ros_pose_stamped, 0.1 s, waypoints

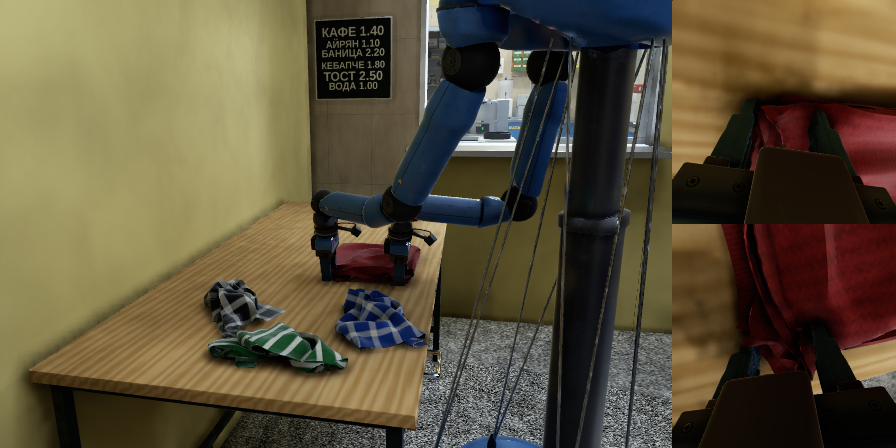R 394 -18 819, 9 -15 -98, 45 -87 18, 54. L 586 79 818, 6 -13 -99, 45 -88 15, 55. Base. Camera -447 1238 1359, 63 -73 -25, -76 -65 -2
right_pose: {position: {x: 0.3942, y: -0.0177, z: 0.8185}, orientation: {x: 0.968, y: 0.236, z: 0.025, w: 0.085}}
right_gripper: {position: 0.0538}
left_pose: {position: {x: 0.5861, y: 0.0792, z: 0.8176}, orientation: {x: 0.969, y: 0.234, z: 0.015, w: 0.073}}
left_gripper: {position: 0.0548}
base: {forward: 0.0000, left: 0.0000, turn_left: 0.000}

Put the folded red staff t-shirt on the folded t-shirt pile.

right_pose: {position: {x: 0.3951, y: -0.0190, z: 0.8160}, orientation: {x: 0.968, y: 0.236, z: 0.023, w: 0.082}}
right_gripper: {position: 0.0534}
left_pose: {position: {x: 0.5866, y: 0.0796, z: 0.8153}, orientation: {x: 0.969, y: 0.234, z: 0.014, w: 0.073}}
left_gripper: {position: 0.0547}
base: {forward: 0.0007, left: -0.0002, turn_left: 0.001}
